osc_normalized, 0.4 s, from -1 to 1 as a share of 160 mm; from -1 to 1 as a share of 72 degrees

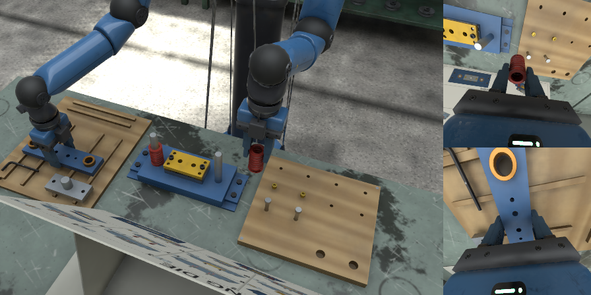R 531 -433 14, 0 0 -100, -99 14 0, 56. L 542 96 178, 10 -1 -99, 13 99 0, 35. Base. Camera 1111 138 842, -64 -14 -75, -22 98 1

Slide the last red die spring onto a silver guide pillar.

[0.000, 0.000, 0.000, 0.000, 0.000, 0.000, 0.02, -0.121, -0.445, 0.010, 0.000, 0.000, 0.000, 0.47, 0.000, 0.000, 0.000]
